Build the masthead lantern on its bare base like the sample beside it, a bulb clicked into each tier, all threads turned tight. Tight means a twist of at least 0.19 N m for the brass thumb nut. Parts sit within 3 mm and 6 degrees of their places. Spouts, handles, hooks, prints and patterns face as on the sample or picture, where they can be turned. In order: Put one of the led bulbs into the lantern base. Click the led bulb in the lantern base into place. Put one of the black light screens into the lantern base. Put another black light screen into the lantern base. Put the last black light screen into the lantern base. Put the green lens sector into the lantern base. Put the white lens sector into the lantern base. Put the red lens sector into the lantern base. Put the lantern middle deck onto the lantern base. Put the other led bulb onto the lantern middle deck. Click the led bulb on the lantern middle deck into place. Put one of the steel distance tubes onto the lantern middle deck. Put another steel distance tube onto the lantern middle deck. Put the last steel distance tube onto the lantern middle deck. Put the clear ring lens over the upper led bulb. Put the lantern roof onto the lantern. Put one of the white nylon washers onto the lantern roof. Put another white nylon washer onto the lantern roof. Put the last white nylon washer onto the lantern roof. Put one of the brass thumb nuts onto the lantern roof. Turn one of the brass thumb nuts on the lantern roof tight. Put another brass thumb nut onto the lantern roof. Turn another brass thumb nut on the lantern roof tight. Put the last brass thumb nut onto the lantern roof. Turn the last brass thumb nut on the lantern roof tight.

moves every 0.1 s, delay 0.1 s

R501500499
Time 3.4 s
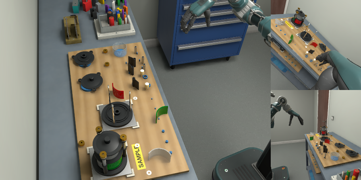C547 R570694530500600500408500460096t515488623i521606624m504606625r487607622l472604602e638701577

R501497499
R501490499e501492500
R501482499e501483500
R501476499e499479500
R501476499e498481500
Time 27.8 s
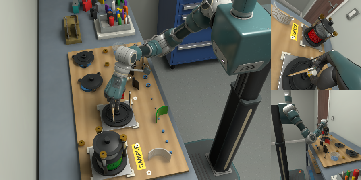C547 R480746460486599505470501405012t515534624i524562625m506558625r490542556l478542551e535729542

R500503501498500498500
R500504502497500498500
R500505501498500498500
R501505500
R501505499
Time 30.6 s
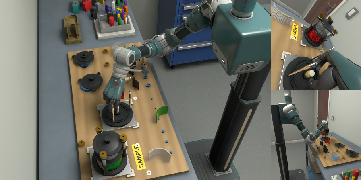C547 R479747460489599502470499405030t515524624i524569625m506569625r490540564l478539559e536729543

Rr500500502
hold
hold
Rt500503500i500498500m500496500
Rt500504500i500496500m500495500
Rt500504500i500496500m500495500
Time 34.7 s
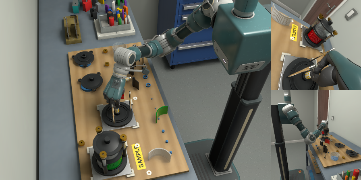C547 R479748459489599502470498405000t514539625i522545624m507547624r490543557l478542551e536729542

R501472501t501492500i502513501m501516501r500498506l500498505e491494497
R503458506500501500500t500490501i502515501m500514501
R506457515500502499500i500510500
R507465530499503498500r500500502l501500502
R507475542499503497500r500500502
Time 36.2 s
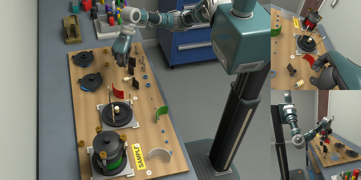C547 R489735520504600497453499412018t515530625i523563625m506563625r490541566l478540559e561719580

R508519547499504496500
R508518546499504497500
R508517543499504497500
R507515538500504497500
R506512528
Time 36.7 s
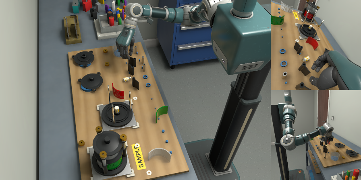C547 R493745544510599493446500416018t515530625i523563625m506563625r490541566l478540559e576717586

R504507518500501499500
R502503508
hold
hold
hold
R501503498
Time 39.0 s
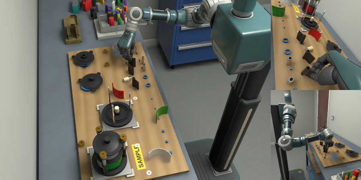C547 R494754549512599494446501416000t515540626i524555626m507555626r490541566l478540559e578718585

R501479497500499500500t501514495i499495498m499495497r500500498l501500498
R501468492500498500500t502521491i498494496m499493495r500500497
R500463482500495500500t502521491i498492496m499491495l501500497e483492504
R499464469500492500500t502520492i498491496r500500497
R498470458500490500500t502518493m499490495r500500497l500500498
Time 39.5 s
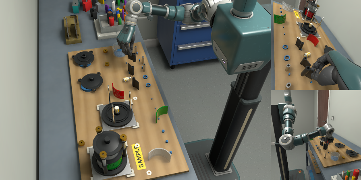C547 R494741545512599494449501414000t515542624i523555625m506555625r490541564l479540557e574715587

R498477452500488500500l500500498
R498482450500487500500r500500497l500500498
R498483449500487500500e462503483
R498484449499488500500r499500497l500501498e461507475
R498484449499488500500e461507471
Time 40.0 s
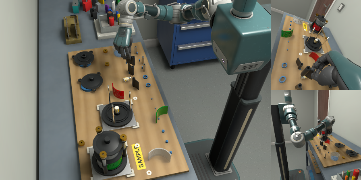C547 R492728518513599498471502404000t515542624i524555625m505554625r491540560l479540554e551714580

R498484449500487500500e460505468
R498484449500487500500r500501498l500501498
R498484449499487500500
R498484449499487500500
R498484449499487500500r500502499
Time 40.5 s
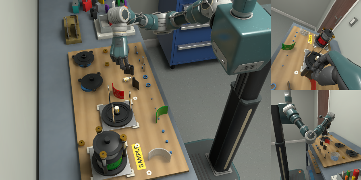C547 R490720491514599500495501400000t515542624i524555625m505554625r490541557l478541551e530714560

R499484448500488500500e467486464
R499485451500488501500e470483466
R498486456499489501500
R499490465499491500500
R500497477500495500500
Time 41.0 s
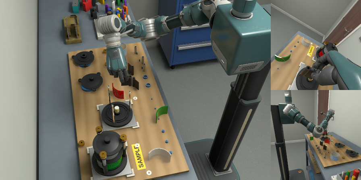C547 R488713465513599503517501401000t515542624i524555625m505554625r490543556l478541551e515708540

R501501489500498500500
hold
hold
hold
hold
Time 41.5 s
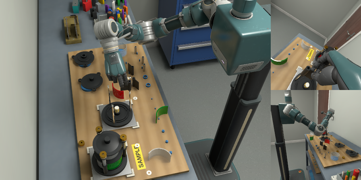C547 R488713461514599504520501402000t515542624i524555625m505554625r490543556l478541551e514707538

R502501499498499500500
R501503500495497499500
R501505502493496499500
R501505501494498499500
R501505500
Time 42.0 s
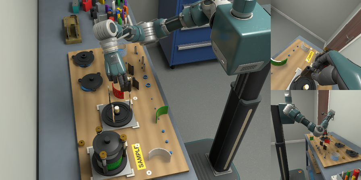C547 R488715462515599496524493403000t515542624i524555625m505554625r490543556l478541551e517710539

R501504499
R501505499
R502505499
R502505499
R501505499
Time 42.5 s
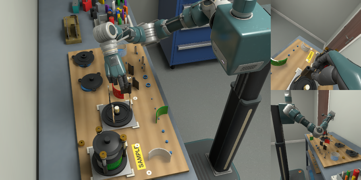C547 R488717462515599496523492403000t515542624i524555625m505554625r490543556l478541551e518712540

R501505499
R501505499
R502504499
R502503500
hold
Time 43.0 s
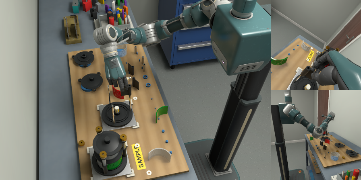C547 R488720462515599496523492403000t515542624i524555625m505554625r490543556l478541551e519713540

R501500499
hold
R501500499
R501504499t501518493i498490496
R502511499
R502519499
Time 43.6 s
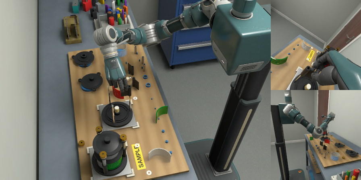C547 R488722462515599496524492403000t514542624i524554625m505554625r490543556l478541551e519714540

R501524500
R501526500
R501527499
R501528499
R501527499
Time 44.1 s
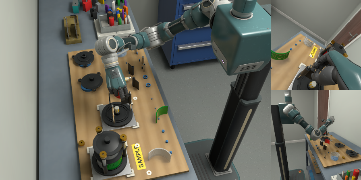C547 R488737462515599496524492403000t514542624i524554625m505554625r490543556l478541551e524719542

R502526499
R501523499
R501517499
R501510499
R501505499
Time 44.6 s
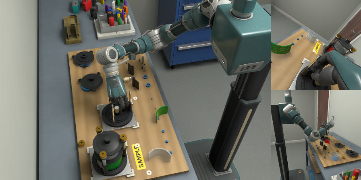C547 R488747462515599496524493403000t514542624i524554625m505554625r490543556l478541551e527722542

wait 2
Rt501515495i498492497m500492496
Rt500506498i499497499m500497498
Rt500499500i500501500m500501500
Rt500499500i500501500
R502500500t500498500i500502500m500502500
Rt500498500i500502500m500502500
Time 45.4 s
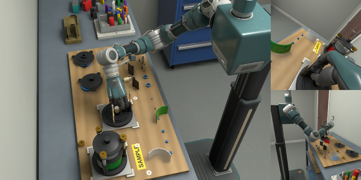C547 R488748462515599496524493403002t514539625i524556625m506556626r490543556l478541551e527722542

Rt500494500i500505500m500505500r500500501l500500501
Rt500494500i500505500r500500503l500500503
Ri500503500r500499503l500499503
Rt501498500r500498507l501498506
R501499499m501500500r500499504l500499503
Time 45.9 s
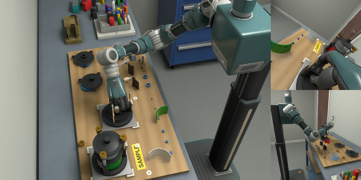C547 R488748462515599496524493403013t514533625i524561625m506561626r490542560l478540554e527722542

R501493499r500500504l500500503
R501485499r500500502l500500502
R501471499
R501460500r500500502
R501452505500503500500r500500502l501500501
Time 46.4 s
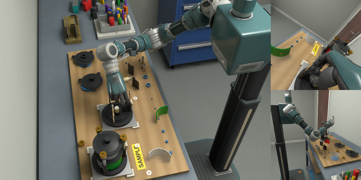C547 R488737462515599496523492403013t515533625i524561625m507561626r490541564l478540558e524719542

R502451512501506500500r500499501
R503465524501511500500r500499501
R504483534501516500500l500499501
R505500539501518499500
R505510539502519499500
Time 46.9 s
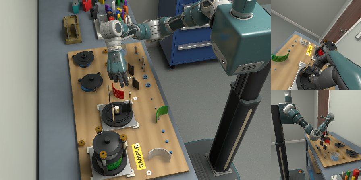C547 R489722476514599494501494400013t515533625i524561625m507561626r490540566l479539560e527715555

R504516538502519499500
R504517538501518500500
R504517538501518500500
R504517539502519499500
R503517539502519499500e538496530
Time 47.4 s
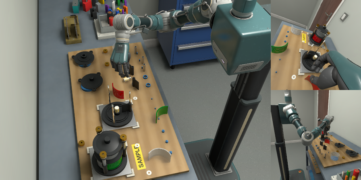C547 R490731497512599492466496406013t515533625i524561625m507561626r490540566l479539560e546715575

R503516538502518500500
R504516538502518500500
R504517538501519500500
R504517538501519500500
R504516538502518499500
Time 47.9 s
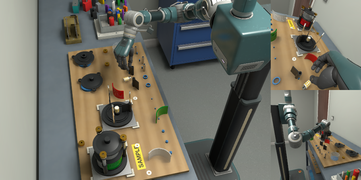C547 R492740518509599490436498423013t515533625i524561625m507561626r490540566l479539560e566711588

R503516536502517499500
R503514533502516500500
R503511525501512500500
R502507516501508500500
R501503507501504500500
